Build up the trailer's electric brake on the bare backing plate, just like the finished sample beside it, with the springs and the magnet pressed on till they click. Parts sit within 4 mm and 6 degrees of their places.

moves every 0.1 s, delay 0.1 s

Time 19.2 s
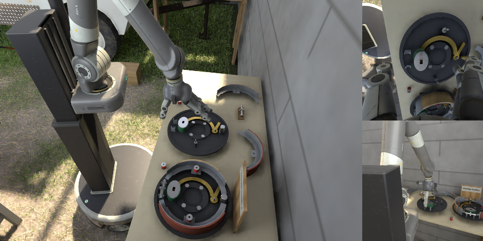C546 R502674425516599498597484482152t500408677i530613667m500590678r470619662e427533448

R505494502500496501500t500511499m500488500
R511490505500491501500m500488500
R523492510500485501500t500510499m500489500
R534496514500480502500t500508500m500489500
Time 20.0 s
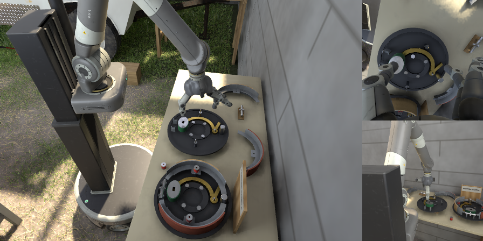C546 R523672434511599504595488527115t500427676i530620661m500565678r470625657e441537446

R541508517499477501500t500508500m500490500
R541509517499477501500t500508500m500495500
R541509518499476501500t500509500m500497500
R541508518499476501500t500509500
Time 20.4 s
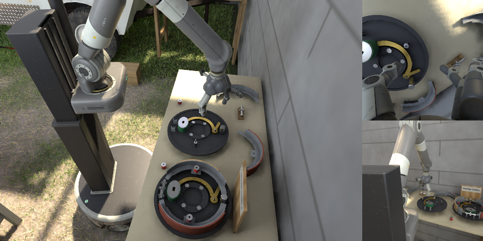C546 R541676442506600506579492560097t500435676i530620661m500555678r470625657e457545443

R541508518499476500500t500499500
R540509518498477500500t500505500i500503497m500485499r500497503
R540510518498477500500t500502500i500505495m500499500r500500501
R540510518499477500500t500505499
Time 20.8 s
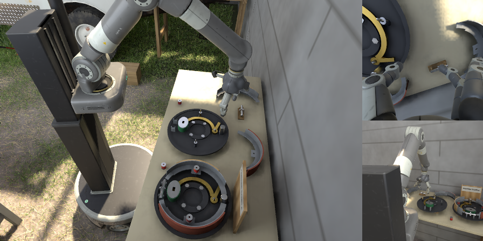C546 R559680450502600505552495585086t500439676i530619662m500548678r470624658e473556443

R537511516498478500500t500504499r500501499
R532512514498480499500i500506495
R522512510499486499500i500503497
R512510505499491499500i500503497r500503498
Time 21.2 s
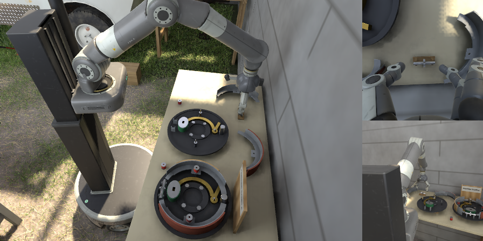C546 R574685457500600503522497598086t500444676i530621661m500553678r470623659e486570445

R504506502i500503497
R501501501500499499500r500502498
hold
R500500499
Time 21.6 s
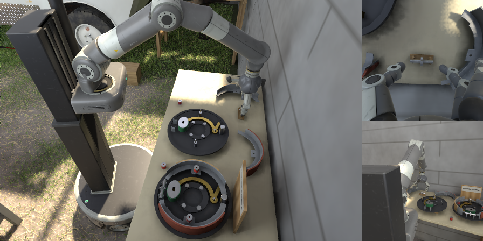C546 R576687458500600502516498599085t500444675i530624657m500553678r470625657e489574445

hold
hold
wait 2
R499505499
R499510499
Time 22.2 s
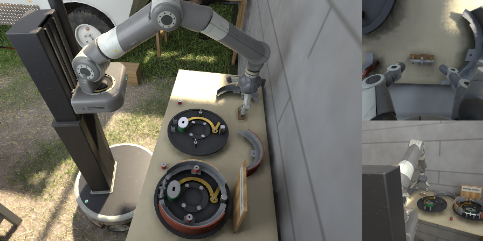C546 R576688458500600502516498599085t500444675i530624657m500553678r470625657e489573445

R500514500
R500514500
R500512500
R500510500
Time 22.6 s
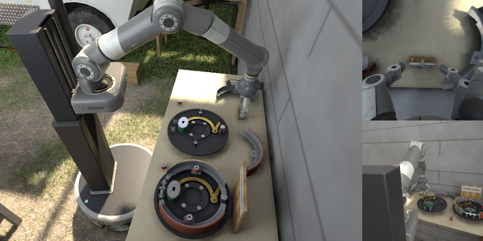C546 R576693458500600502516498599085t500444675i530624657m500553678r470625657e490576445

R500508500
R500505500
hold
hold
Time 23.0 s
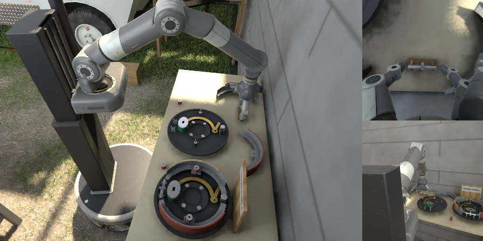C546 R576697458500600502516498599085t500444675i530624657m500553678r470625657e491577445

hold
Rt500505500m500495500
hold
Rt500505501m500495500
Rt500505500m500495500
Rt500505500m500495500
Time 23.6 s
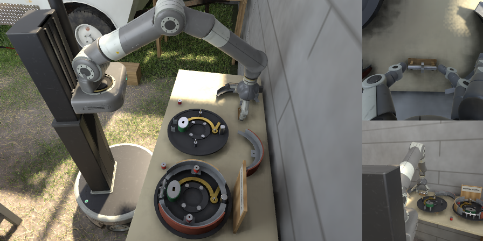C546 R576697458500600502516498599077t500448676i530624657m500549678r470625657e491577445

Rt500505500m500495500
Rt500505500m500495500
Rt500501500m500499500
Rt500504500i500498502m500492499r500497502
Rt500509499i500493506m500485498r500493506
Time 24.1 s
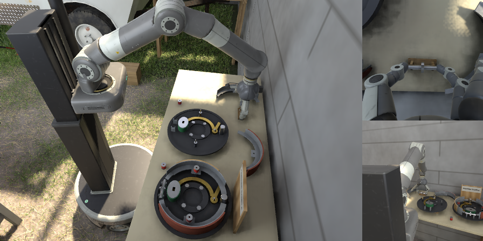C546 R576697458500600502516498599069t500452676i530625657m500545678r470625657e491577445

Rt500512498m500481496r500493506
Ri500492506r500492506
Rt500514498i500492506m500481496r500492506
Ri500492506r500492506
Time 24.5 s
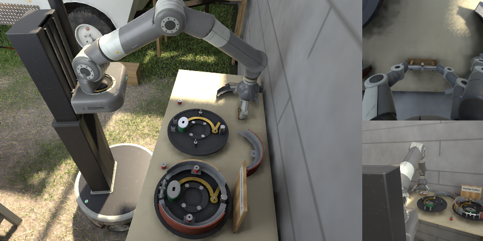C546 R576697458500600502516498599066t500453676i530617664m500543678r470616664e491577445

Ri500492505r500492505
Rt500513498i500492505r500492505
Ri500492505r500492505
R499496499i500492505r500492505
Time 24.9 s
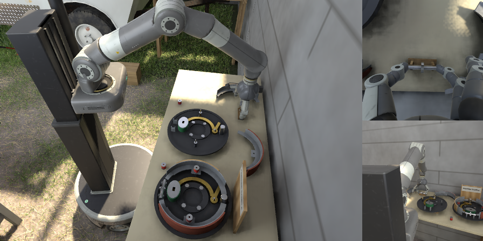C546 R576697458500600502516498599066t500453676i530607670m500543678r470607670e491577445

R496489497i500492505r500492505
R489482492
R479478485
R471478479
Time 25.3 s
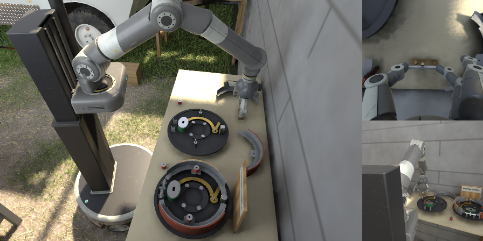C546 R573691455501600502516498599066t500453676i530599675m500543678r470599675e488573444

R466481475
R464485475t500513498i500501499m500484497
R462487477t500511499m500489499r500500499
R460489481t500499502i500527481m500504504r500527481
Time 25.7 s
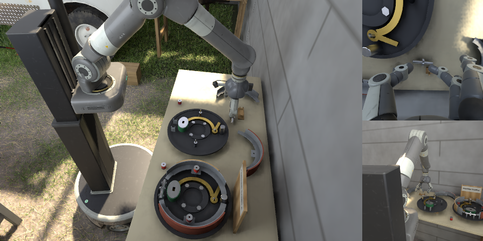C546 R557683445501600502516497599033t500467674i530598675m500523674r470598676e476560439

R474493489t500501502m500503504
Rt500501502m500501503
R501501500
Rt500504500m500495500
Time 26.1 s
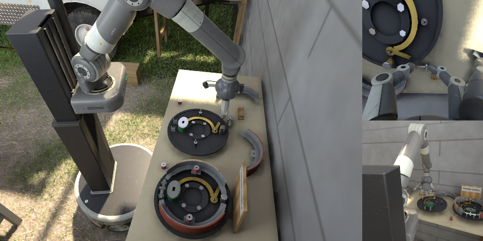C546 R549681441501600502516497599032t500469676i530624658m500524678r470623658e468553437

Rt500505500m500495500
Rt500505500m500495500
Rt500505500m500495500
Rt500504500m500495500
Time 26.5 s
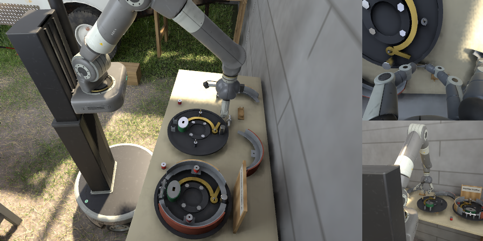C546 R549681440501600502516498599021t500474676i530625657m500518678r470625657e468554437

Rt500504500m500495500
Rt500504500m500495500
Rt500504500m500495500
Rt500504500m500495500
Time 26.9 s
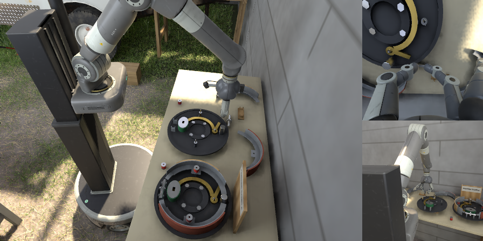C546 R549681440500600502516498599011t500478676i530625657m500513678r470625657e468554437

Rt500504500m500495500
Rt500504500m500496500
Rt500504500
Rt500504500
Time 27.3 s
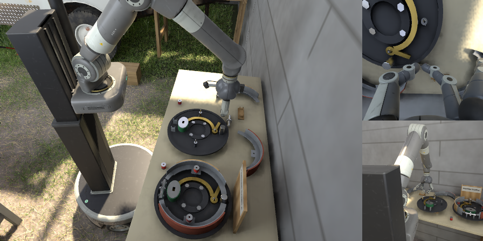C546 R549681440500600502516498599002t500483676i530625657m500507678r470625657e468554437

Rt500504500
Rt500501500m500506500
R501501500500500501500t500491500m500515500
R504502500500501502500t500482500m500522500
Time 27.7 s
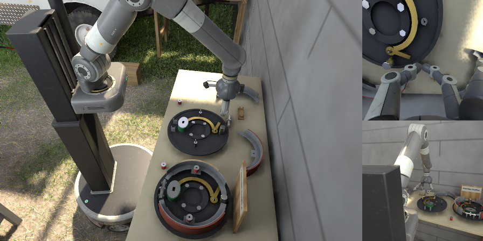C546 R549681440500600502516498599001t500485676i530625657m500509678r470625657e468554437

R507504500501501504500t500475500m500527500
R510506501501501506500t500472500m500528500
R511508501501502507500t500473500m500526500
R512508501501502507500
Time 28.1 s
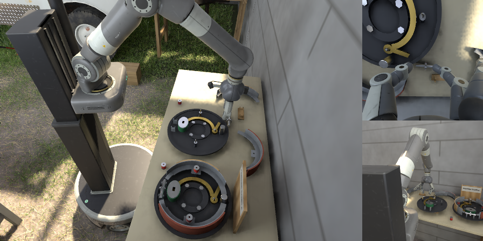C546 R552683441493600503518498598056t500460676i530625657m500539678r470625657e473558436

R512508501501502507500t500489500
R512508501501502507500
R512508501502502507500
R512508501502502507500
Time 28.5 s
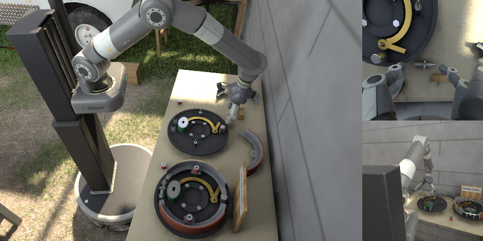C546 R557686441482598506521498598083t500446676i530625657m500552678r470625657e483568436

R512507500501502507500
R511507501501502506500
R508506502501501505500
R505504500501501503500
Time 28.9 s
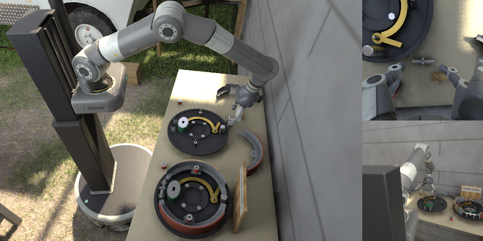C546 R562690442472596509524498597084t500446676i530625657m500552678r470625657e491579437

hold
R500500500500500500500
hold
hold
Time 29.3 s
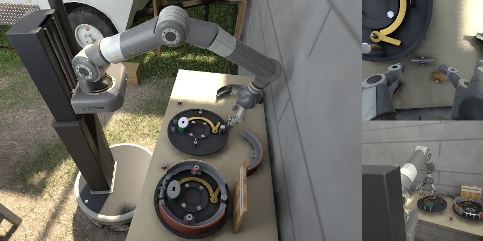C546 R563690442471595509525498597084t500446676i530625657m500552678r470625657e493583437

R499505500
R497509501
R496513502
R495514502500499500500
